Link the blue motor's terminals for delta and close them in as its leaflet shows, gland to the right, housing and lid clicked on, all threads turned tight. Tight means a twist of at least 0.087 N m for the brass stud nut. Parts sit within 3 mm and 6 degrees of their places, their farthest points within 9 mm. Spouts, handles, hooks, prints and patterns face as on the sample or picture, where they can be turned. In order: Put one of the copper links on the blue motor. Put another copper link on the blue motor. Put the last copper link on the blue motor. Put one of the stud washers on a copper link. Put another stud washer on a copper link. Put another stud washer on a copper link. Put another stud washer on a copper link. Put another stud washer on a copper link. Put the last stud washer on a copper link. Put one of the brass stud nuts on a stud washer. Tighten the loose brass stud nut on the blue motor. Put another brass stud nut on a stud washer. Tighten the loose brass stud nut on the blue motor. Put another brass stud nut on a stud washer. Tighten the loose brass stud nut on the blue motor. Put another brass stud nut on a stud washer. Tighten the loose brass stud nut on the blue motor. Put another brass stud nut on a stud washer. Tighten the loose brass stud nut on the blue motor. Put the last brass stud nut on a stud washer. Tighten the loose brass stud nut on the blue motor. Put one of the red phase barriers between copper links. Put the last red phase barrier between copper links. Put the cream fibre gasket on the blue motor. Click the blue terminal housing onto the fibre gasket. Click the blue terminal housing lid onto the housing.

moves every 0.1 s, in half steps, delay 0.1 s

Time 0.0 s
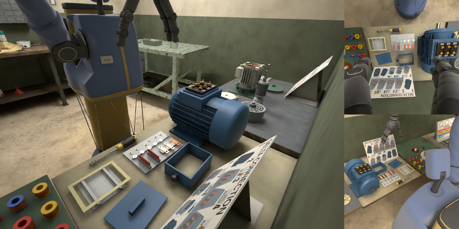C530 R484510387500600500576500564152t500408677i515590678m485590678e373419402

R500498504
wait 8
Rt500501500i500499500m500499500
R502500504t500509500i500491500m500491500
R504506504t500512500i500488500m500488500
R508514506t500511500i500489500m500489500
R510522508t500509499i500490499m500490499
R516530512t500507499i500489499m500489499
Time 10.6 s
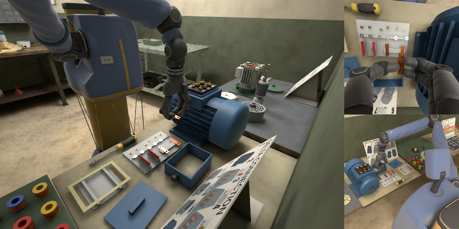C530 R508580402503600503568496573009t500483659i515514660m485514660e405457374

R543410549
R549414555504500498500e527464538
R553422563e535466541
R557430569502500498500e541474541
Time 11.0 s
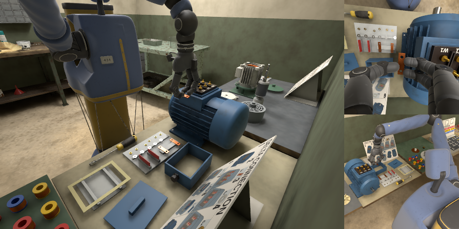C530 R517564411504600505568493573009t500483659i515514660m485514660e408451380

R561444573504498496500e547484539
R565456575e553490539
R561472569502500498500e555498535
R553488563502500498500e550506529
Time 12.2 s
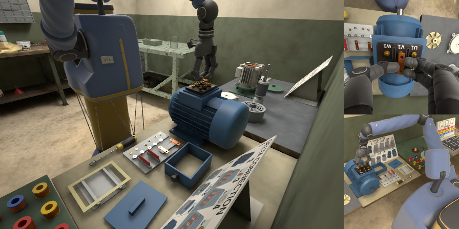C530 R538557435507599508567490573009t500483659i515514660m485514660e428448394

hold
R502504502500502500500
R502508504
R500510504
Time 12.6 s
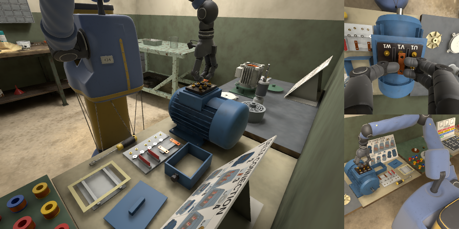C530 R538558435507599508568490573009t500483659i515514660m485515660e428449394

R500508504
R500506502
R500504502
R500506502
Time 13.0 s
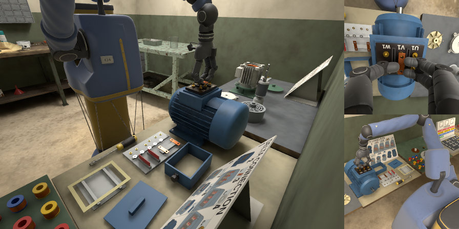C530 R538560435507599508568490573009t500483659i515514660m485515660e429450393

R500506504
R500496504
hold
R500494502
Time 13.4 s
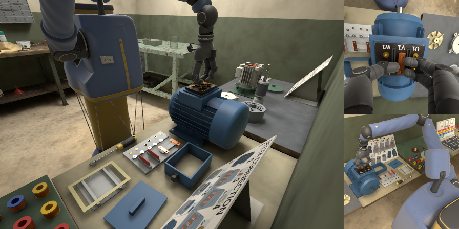C530 R538560435507599508568490573009t500483659i515514660m485514660e429450393

hold
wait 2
R500494504
R500492504
R500492504
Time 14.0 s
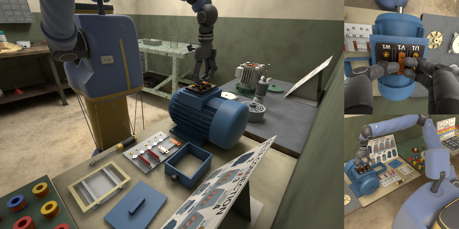C530 R538560435507599508568490573009t500483659i515514660m485515660e429450393

R500492502
hold
R500498504
R500500504
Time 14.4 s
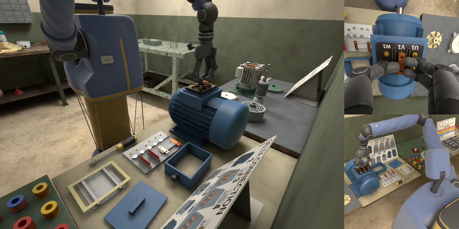C530 R538559435507599508568490573009t500483659i515514660m485515660e429450393

hold
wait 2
R500500502
R500502502
R500504502
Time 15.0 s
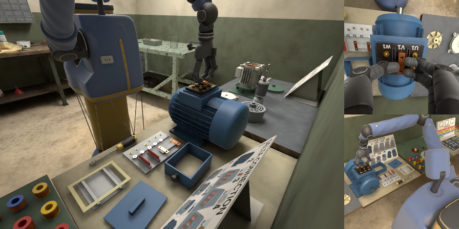C530 R538559435507599508568490573009t500483659i515514660m485515660e429450393

R500504502
R500506502
R500506504
R500496502
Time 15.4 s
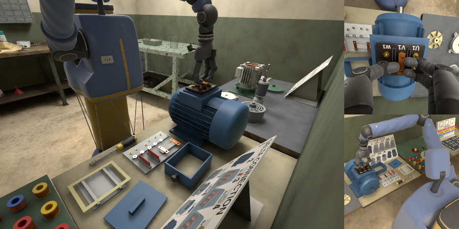C530 R538561435507599508568490573009t500483659i515514660m485515660e429451393

hold
hold
hold
hold
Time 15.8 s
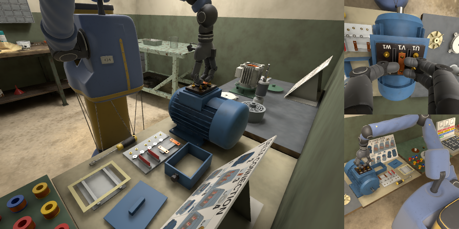C530 R538560435507599508568490573009t500483659i515514660m485515660e429451393

R500498504
hold
R500494504
R500492504
R500490502
hold
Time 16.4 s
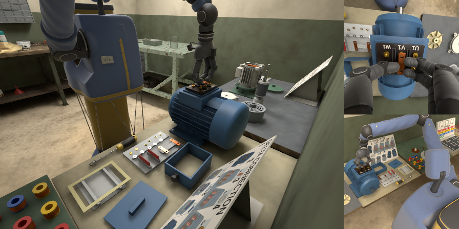C530 R538559435507599508568490573009t500483659i515514660m485515660e429450393

hold
hold
Rt500506496i500496499
hold
R500498504
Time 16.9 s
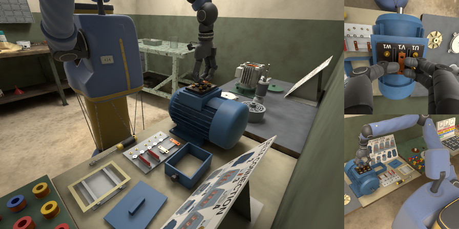C530 R538559435507599508568490573009t500484659i515515661m485515660e429450393

hold
hold
hold
R500500504
hold
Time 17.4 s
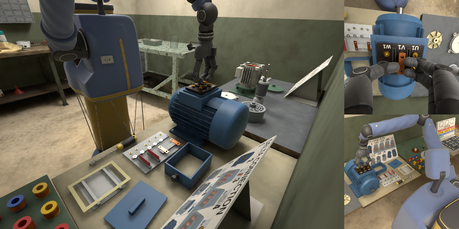C530 R538559435507599508568490573008t500484659i515515661m485515661e429450393

R500502502
R500504502
R500506502
R500506504
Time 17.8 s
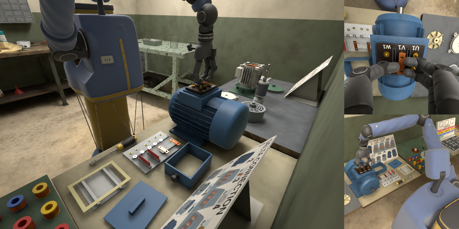C530 R538560435507599508568490573008t500484659i515515661m485515661e429451392

R500506504
R500506504
R500506502
R500508502
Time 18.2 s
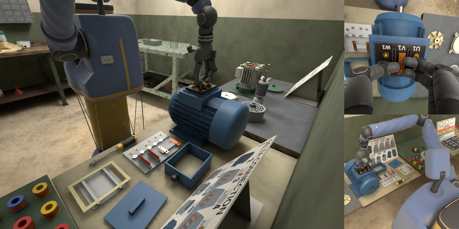C530 R538562435507599508568490573008t500484659i515515661m485515661e430452392

hold
R500498502
hold
R500498504
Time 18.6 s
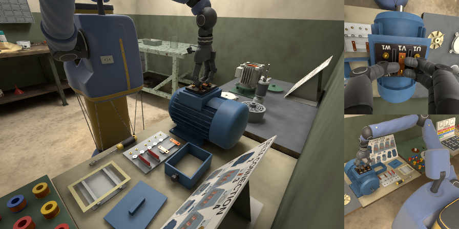C530 R538563435507599508568489573009t500484659i515515661m485515661e430452391

Rt500505497i500495497
hold
hold
Rt500504498i500496498
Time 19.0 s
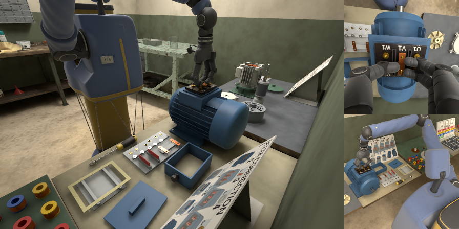C530 R538563435507599508568490573009t500484659i515515661m485515661e430452392

Rt500501499i500499499m500499499
Rt500499500i500501500m500501500
Rt500498500i500503500m500503500
Rt500497500
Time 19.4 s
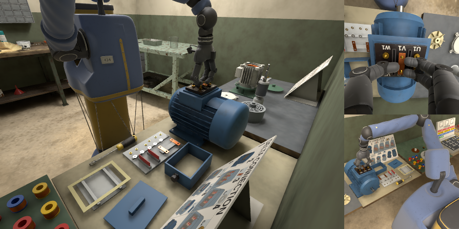C530 R538563435507599508568490573010t500483659i515515661m485515660e430452392

hold
Rm500502500
Ri500501500m500502501
hold
Rm500502501
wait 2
Rm500502501
R500494504
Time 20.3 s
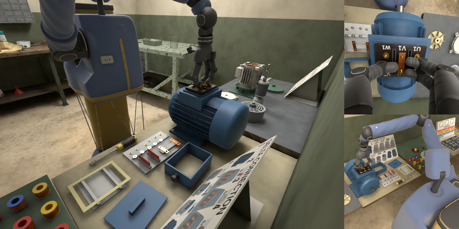C530 R538563435507599508568489573015t500480659i515518661m485518660e430452392

R500488504
R498476500m500501500
R494462496m500499499
R482462482t500496500i500505499m500504499
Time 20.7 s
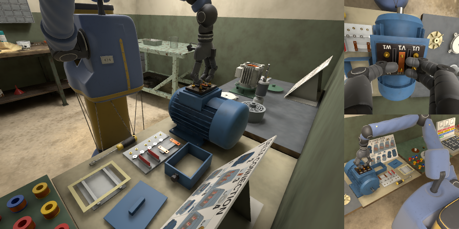C530 R537559435507599508568490573016t500480659i515518661m485519661e429451392

R463472463
R447494443498502502500t500496500i500504499m500503500e450492473
R437514431m500501500e446500467
R435530429496500504500
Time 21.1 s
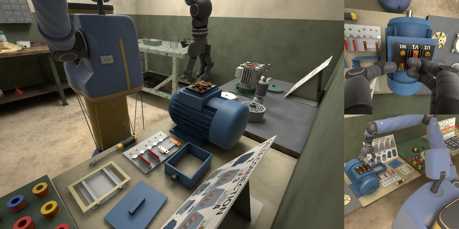C530 R527556423507600507569490572024t500476659i515523660m485522660e417448387

R435544431
R439556437496500504500
R441566439496500504500e465528461
R447572447496498504500e474530466
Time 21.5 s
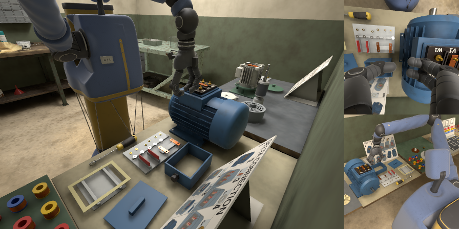C530 R515566410505600505569493572024t500476658i515523660m485522660e408452379

R453578453496500504500e482538466
R461588461496500504500e492546466
R470594468496500502500e502550468
R478600478496500502500e516554472
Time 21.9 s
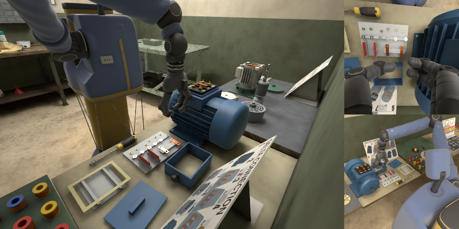C530 R505587399502600503568497573024t500476658i515523660m485522660e404462370

R488602488496500502500e530556478
R498598500496500502500
R504588510496500502500
R508568514
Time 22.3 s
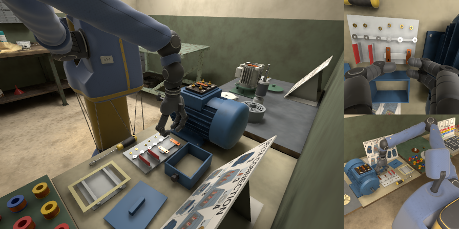C530 R503607397500600501568499573024t500476659i515523660m485522660e409471367

R510552514e530534498
R508536512
R506522508
R504510506
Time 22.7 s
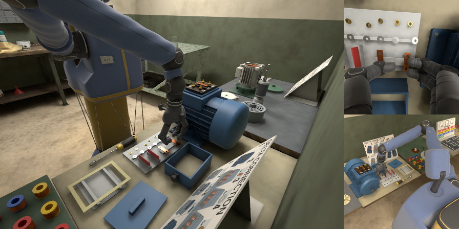C530 R505618399500600500568500573024t500476659i515523660m485522660e416479366

hold
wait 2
R500500500t500497500i500503500m500503500
R500504500
R500508502
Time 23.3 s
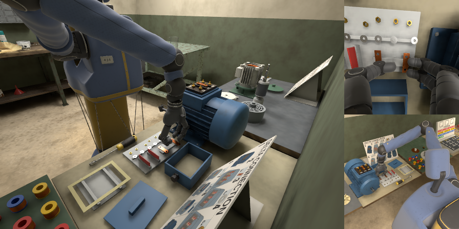C530 R506619399500600500568500573025t500476658i515523660m485523660e416479366

R502510506
R504508506
R504506506
R502504504
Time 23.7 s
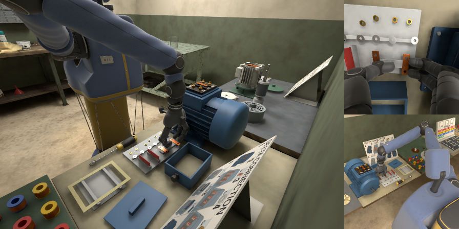C530 R506621400500600500568500573030t500473658i515526660m485525660e418481366

R500502504
R500500502
hold
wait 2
Rt500507500i500495500m500495500
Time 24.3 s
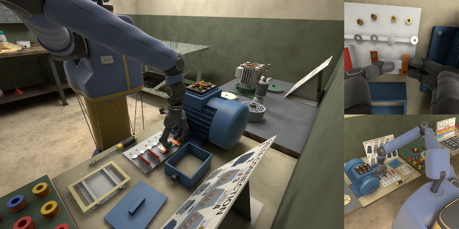C530 R506622400500600500568500573030t500473658i515526660m485525660e418482366

hold
Ri500495500m500495500
Rt500503500i500495500m500495500
Rt500502500i500495500m500495500
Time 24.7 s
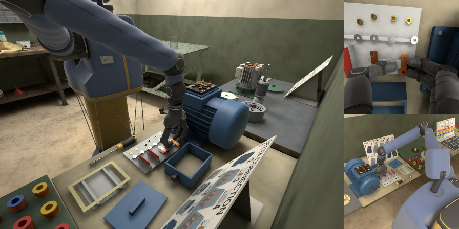C530 R506622400500600500568500573018t500480658i515521660m485520660e418482366

Ri500495500m500495500
Rt500503500i500495500m500495500
R500500502t500503500i500495500m500495500
Rt500504500i500495500m500495500
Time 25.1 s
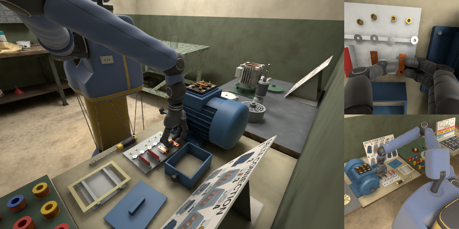C530 R506622400500600500568500573010t500482659i515515660m485515660e418482366

Rt500499500i500499500m500499500
Rt500501499i500499499m500499499
R500500502t500503498i500498498m500497498
Rm500498499
Ri500497499m500497499
Rt500504498
Rt500505498m500496499
Ri500496498m500495498
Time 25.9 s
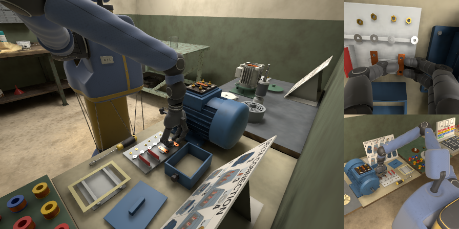C530 R506622400500600500568500573009t500482659i515514660m485514660e418482366

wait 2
R498492502
R496484498
R492468494
R490454490
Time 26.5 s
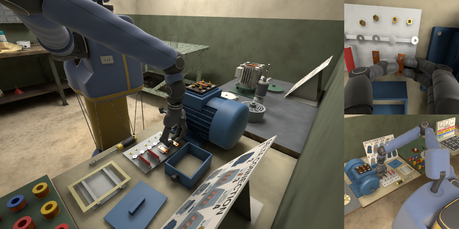C530 R505619399500600500568500573009t500482659i515513660m485513660e416480366

R488436488e470464502
R486424488e466454506
R490406490e464448513
R494394496e464444517
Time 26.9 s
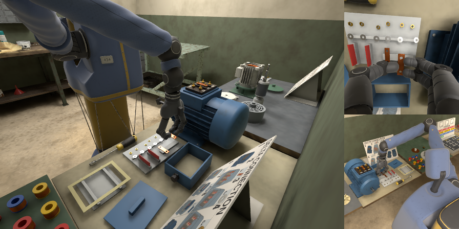C530 R503606397500600500568500573008t500482659i515513660m485513660e410473366

R504388506e476442524
R514390516e488444530
R524396530e505450536
R535400541e517452540
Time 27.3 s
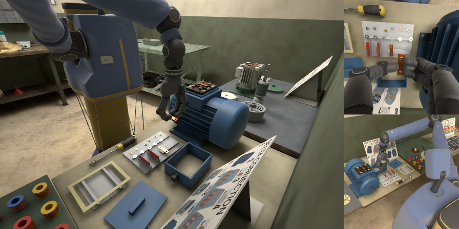C530 R504583398501600500568500573008t500482659i515513660m485513660e404460372

R545410551e531458544
R553422559e543464547
R559432567e551470549
R563440573t500506496m500496498e557474553
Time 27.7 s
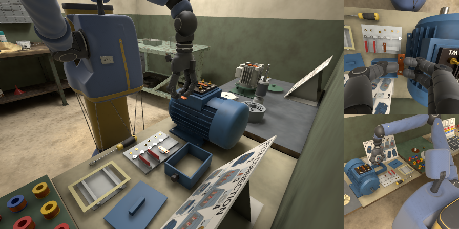C530 R514565409500600500568500573008t500482659i515513660m485513660e410450381

R567450577e563482553
R569460579e569488555
R571470583e571494555
R571478583e573500557
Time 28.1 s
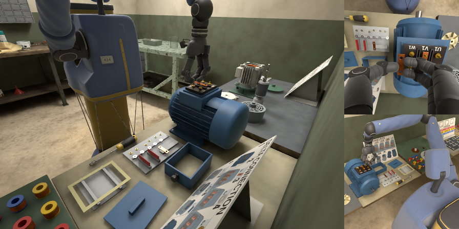C530 R530555427499600500568500573009t500482659i515513660m485513660e427444397

R565490573e567506549
R555502563e557510541
R539514545e544518525
R526522532
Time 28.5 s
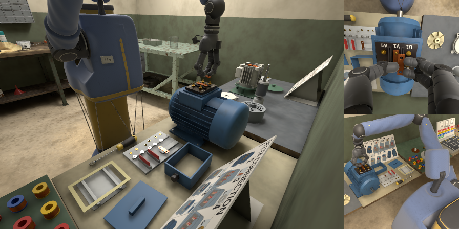C530 R542554440499600500568501573009t500482659i515513660m485513660e437445405

R514520518
R504516508
hold
hold
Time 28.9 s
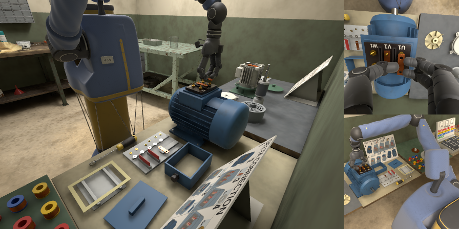C530 R544559442500600500568500573009t500482659i515513660m485513660e442448407

hold
R500500502
R498504504
R498504504
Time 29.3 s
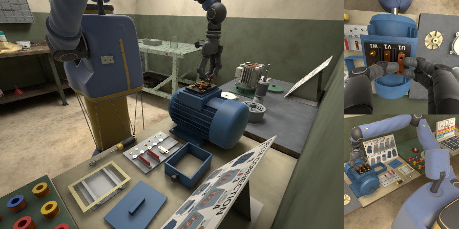C530 R544559442500600500568500573009t500482659i515513660m485513660e442448406

R500504504
R500504502
R500506502
R500506502
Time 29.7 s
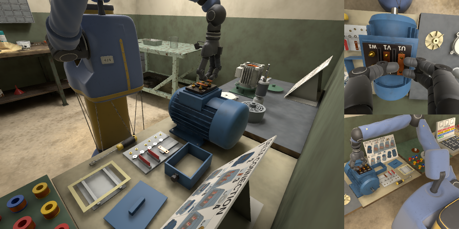C530 R544560442500600500568500573009t500482659i515513660m485513660e442449406

R500508504
R500506504
R500506502
R500506502
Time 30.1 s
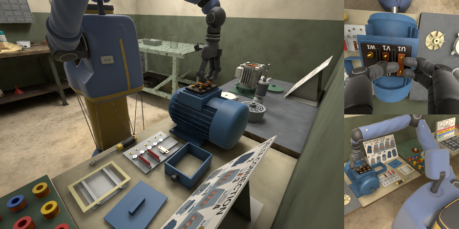C530 R544562443500600500568500573009t500482659i515513660m485513660e443450405

R498506502
R500504502
R500498504
hold
hold
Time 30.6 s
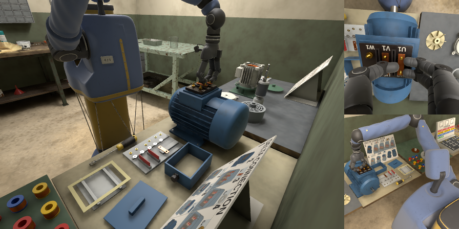C530 R544563443500600500568500573009t500482659i515514660m485514660e443451405

hold
R500498502
hold
Rt500504497i500497499m500496498
Rt500501499i500499499m500499499
Rt500499500i500501500m500501500
Rt500498500i500503500m500503500
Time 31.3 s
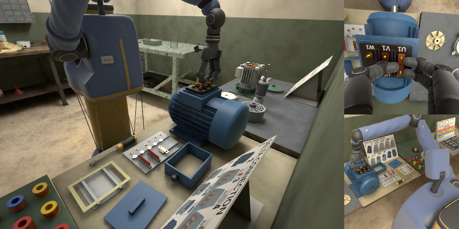C530 R544563443500600500568500573009t500482659i515514660m485514660e443451405

Rt500497500
Rt500499500i500503500m500503500
Rm500502500
hold
hold
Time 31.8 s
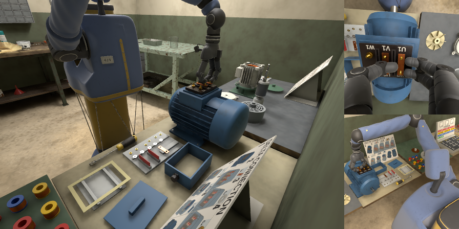C530 R544563443500600500568500573014t500480659i515517660m485517660e443451405

R500490502
R498482502
R498472500
R494464496500496500500i500501500m500501500
R482460482500482500500
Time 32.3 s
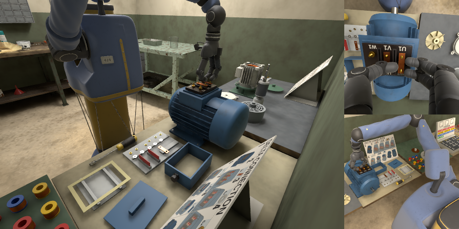C530 R544560442500600500568500573014t500481659i515517660m485517660e442449405

R466464467498464500500
R451476449498442500500e446464489
R441490439500424502500e438464485
R437502433500418502500e438470483
